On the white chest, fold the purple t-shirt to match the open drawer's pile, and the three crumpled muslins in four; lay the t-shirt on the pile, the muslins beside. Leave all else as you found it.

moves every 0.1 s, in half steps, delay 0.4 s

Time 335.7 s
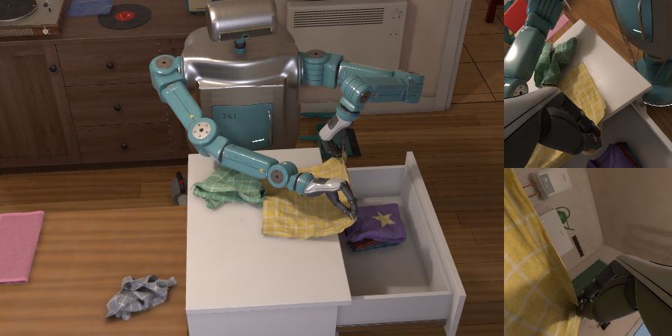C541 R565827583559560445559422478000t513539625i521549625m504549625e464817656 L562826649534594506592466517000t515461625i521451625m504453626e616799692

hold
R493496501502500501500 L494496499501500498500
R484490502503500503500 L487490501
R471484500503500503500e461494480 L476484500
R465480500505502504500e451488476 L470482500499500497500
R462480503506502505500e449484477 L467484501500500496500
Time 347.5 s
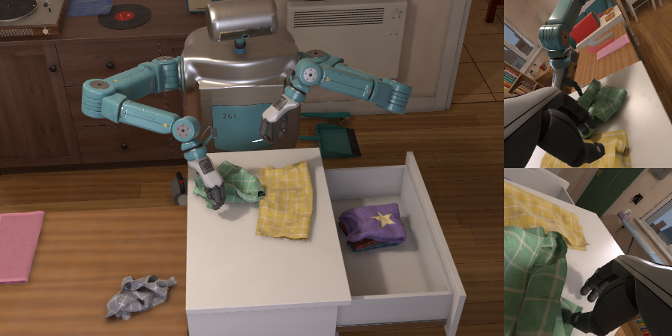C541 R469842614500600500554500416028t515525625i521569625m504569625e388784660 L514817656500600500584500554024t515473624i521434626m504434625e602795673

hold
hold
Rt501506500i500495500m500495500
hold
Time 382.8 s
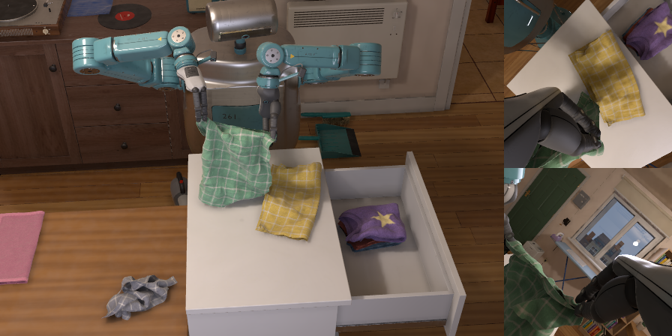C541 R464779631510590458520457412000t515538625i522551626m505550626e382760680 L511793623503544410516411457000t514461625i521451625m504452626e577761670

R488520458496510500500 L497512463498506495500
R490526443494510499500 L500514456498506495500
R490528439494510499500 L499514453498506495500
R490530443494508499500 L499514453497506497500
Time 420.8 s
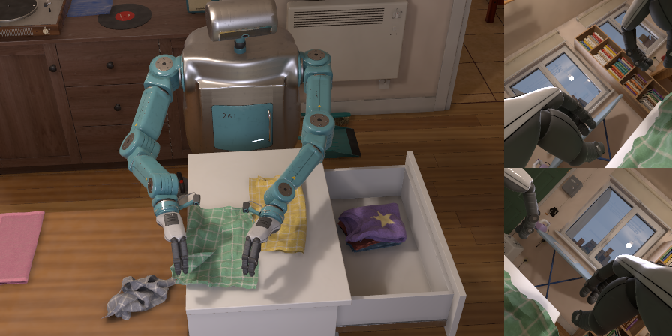C541 R453830541511584446518445418022t515528624i521565625m504565625e414823650 L495833540479574436524567570022t515472624i521434625m504434625e545810651

R494498504500496500500t500494500i500506500m500506500 L501496507503502499500t500504500i500496500m500496500
R489496510496492498500 L503490517503508497500
R480496520493486497500 L506482531506514496500
R470496528489480495500 L507478547508518497500
R466498533487476494500 L509476559511522496500
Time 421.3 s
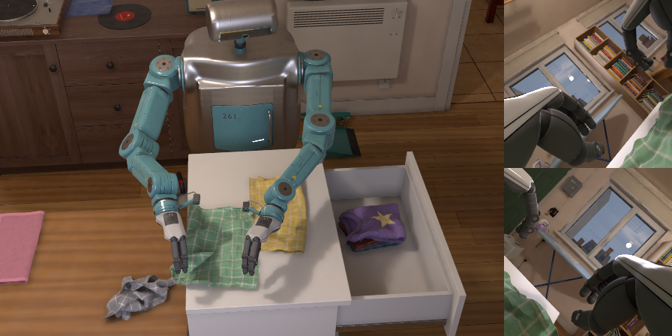C541 R453830541511584447518445418022t515528624i521565625m504565625e414823650 L495832540479574436524567570022t515472624i521434625m504434625e546810651

R467498534485474493500 L507480562513524495500
R469500530485476493500e440506530 L503486563511524494500
R471504526487478494500 L500494564509526495500
R473508525488480492500 L498498565506528496500e543456517
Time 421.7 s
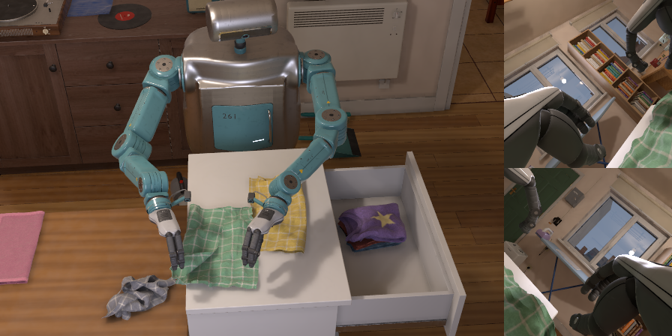C541 R449829545518581444525441423033t515523624i521571625m504571625e406826653 L496829546475577441531564570030t515475624i521430625m504431625e557805651

R473512525489482491500 L500502564505530498500e542468519
R472516523487484490500 L498504565505530498500e543492517
R475518522486484492500 L495500566503530499500e545520516
R479524522488484492500 L492504567503530497500
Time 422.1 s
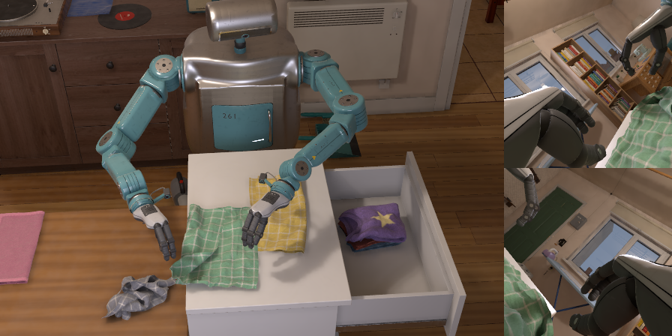C541 R444829550529575440533433433034t515523624i521571625m504571625e393828659 L497826558470581450544558569030t515475624i521430625m504430625e570794654

R484524517487484490500 L493504565503532497500
R487528514487486490500 L492504562503532499500
R492528512487486490500 L494504558503532499500
R498530510487488490500 L493508556501530498500
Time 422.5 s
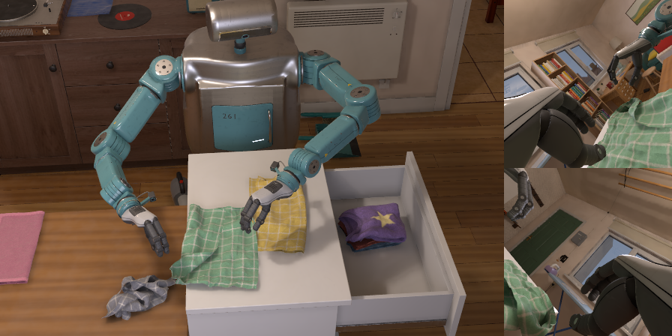C541 R438831555541567438537426444034t515523624i521571625m504571625e389834665 L497827572462584460558555560030t515475624i521430625m504430625e579792658

R500534509487488490500 L489512554500530500500
R501538507487490490500 L488516552500532500500
R505540504488490488500 L486518551502532501500e499530502
R505538502490490489500 L487516544502528501500
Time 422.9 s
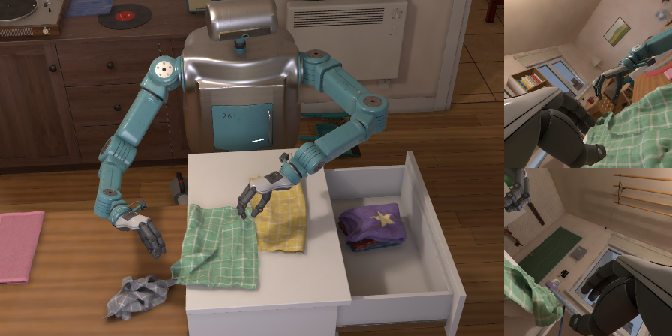C541 R435837559554557438537418457034t515523624i521571625m504571625e393842667 L495827587455585472572553544030t515475624i521430625m504430625e585802660

R508530501492492492500 L489514535500522500500
R506518501495496496500 L493508521500514500500
R502508501498498499500 L496504509
R500502500
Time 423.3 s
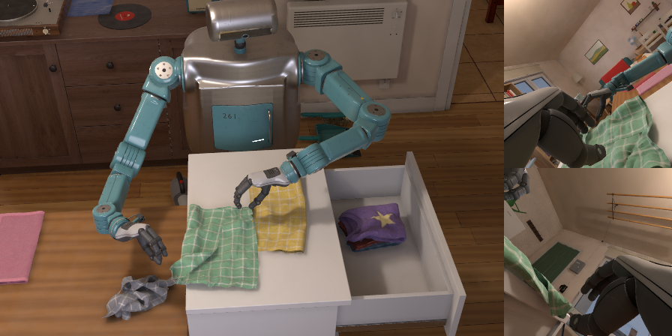C541 R436844561563546437532411467034t515523624i521571625m504571625e401847667 L492830599450585483580553527030t515475624i521430625m504430625e587810661

hold
hold
hold
Le496508498
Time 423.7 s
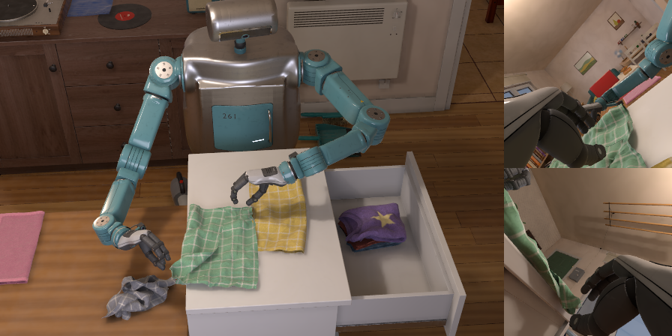C541 R437848561567541438530409472034t515523624i521571625m504571625e405847665 L491832604448585488583553518030t515475624i521430625m504430625e586813661

Le494518499
L499502502e494522499
L494502504500494500500e501512503
R503502499 L487502510500488500500
R503502497 L480500515499482502500
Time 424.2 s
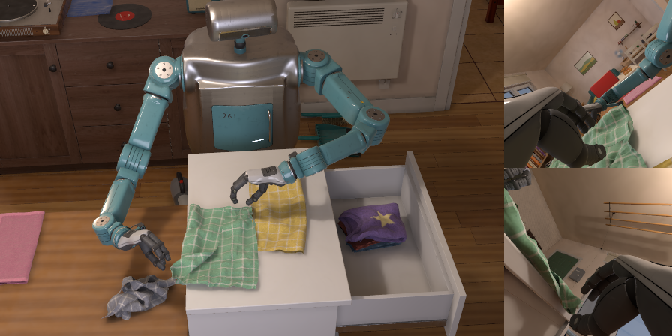C541 R437848561567541438530409472034t515523624i521571625m504571625e405847664 L490832604448585488583553518030t515475624i521430625m504430625e586813661

R506504496 L474500519497476501500
R506504496 L471500520497474501500
R506504496 L471500520499474502500
R507502494 L471502522501476503500e497480497
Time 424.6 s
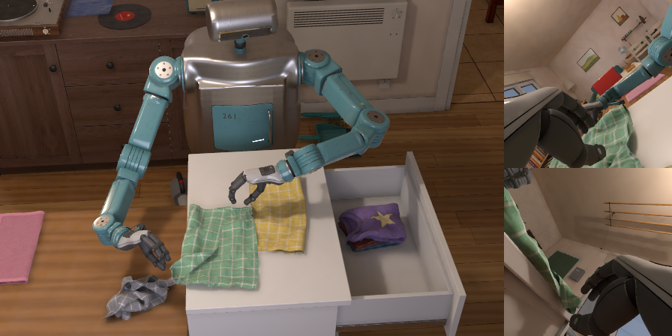C541 R437848561567541438530409472034t515523624i521571625m504571625e405847664 L489833605449585486582553523030t515475624i521430625m504430625e586815662

R507502494 L469502521500476504500e489526495
R510504493 L469500515498474504500
R510502493 L468498512498472504500
R510502493 L468498512498470504500
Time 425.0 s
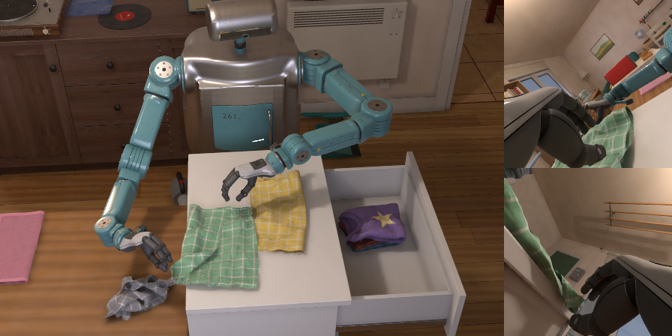C541 R439849560567541438530409472034t515523624i521571625m504571625e406846663 L484833608452584476577554535030t515475624i521430625m504430625e588806662

R510502493 L469500510497472503500
R512502492 L467500510497474503500
R516502489 L464504508497474503500
R518500488 L462510507497474501500
